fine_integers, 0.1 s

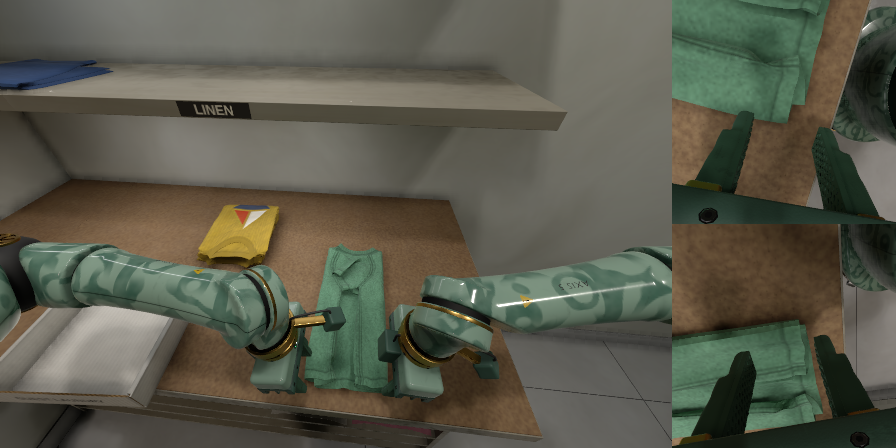R 357 -62 53, 5 21 -98, -100 -2 -5, 44. L 349 82 50, 6 -20 -98, -100 -2 -6, 45. Base. Head 6 40. Camera 178 8 516, 76 7 -65, 10 -100 0
35675,-6168,5322,-21110,20616,1720,4430,34882,8225,4963,21563,-21276,2806,4458,0,0,0,981,7014

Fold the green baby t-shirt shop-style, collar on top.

34789,-5308,4330,-20996,20738,1699,4430,34863,7614,4154,21484,-21371,2877,4458,2,5,4,977,7013
